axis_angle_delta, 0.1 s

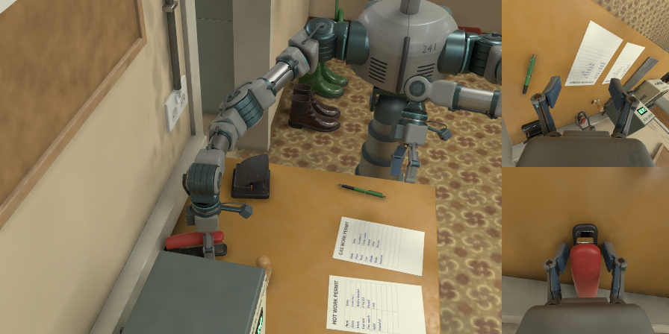R 645 -415 14, 0 1 -100, 97 26 0, 58. L 420 23 129, 52 -5 -85, 82 33 48, 80. Base. Camera 1553 -119 1045, -76 -16 -63, -21 98 0

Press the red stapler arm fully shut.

right position: 0.0 -0.1 -0.2; rotation: -0.08 -0.96 -0.28 0.1
left position: 0.0 0.0 0.0
base: 0.0 0.0 0.0
